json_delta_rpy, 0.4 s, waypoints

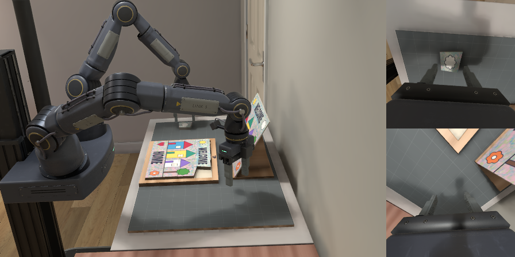R 623 -279 83, 0 0 -100, 68 74 0, 67. L 449 284 51, 1 0 -100, 100 -4 1, 64. Base. Camera 535 -1329 697, -3 92 -39, 100 1 -6

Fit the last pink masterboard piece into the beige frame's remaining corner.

{"right": {"position": {"x": -0.1, "y": -0.2, "z": 0.0}}, "left": {"position": {"x": -0.2, "y": 3.8, "z": -2.6}, "rotation": {"roll": 0.2, "pitch": -0.1, "yaw": 0.1}}, "base": {"forward": 0.1, "left": 0.0, "turn_left": 0.0}}
